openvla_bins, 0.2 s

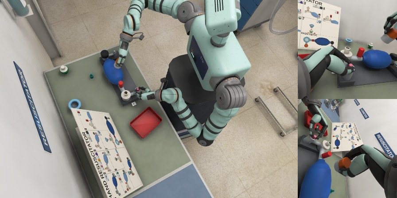R -152 -191 1113, -42 54 73, -7 78 -62, 29, tips 13 18 104, 20 59 105, 6 59 105. L -59 -50 1179, -58 -43 70, 78 -53 32, 7, tips 14 -25 105, 13 -51 106, 5 -38 56. Base. Camera 1156, 8 -38 -92

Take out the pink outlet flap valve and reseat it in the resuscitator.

128 128 128 128 128 128 43 128 128 128 128 128 128 128 128 128 128 128 128 128 128 128 43 127 128 128 128 126 128 128 129 130 128 128 128
